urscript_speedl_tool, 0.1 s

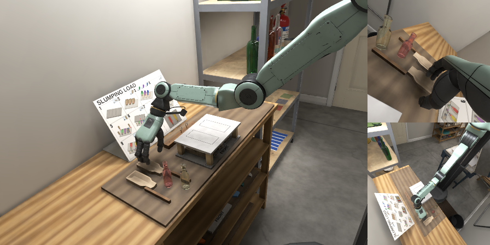R -190 635 856, -8 99 6, -60 0 -80, 65, tips 19 14 148, 31 98 150, 8 98 150, -14 48 80. Base. Camera 697, -5 50 86, 100 10 0

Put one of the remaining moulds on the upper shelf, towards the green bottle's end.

speedl(in_tool([0.000, 0.043, -0.010, 0.01, -0.04, -0.01]), a=5)
rq_move(113)
set_thumb([0.000, 0.000, 0.000])
set_index([0.000, 0.000, 0.000])
set_middle([0.000, 0.000, 0.000])
set_ring([0.000, 0.000, 0.000])
set_base([0.000, 0.000, 0.00])
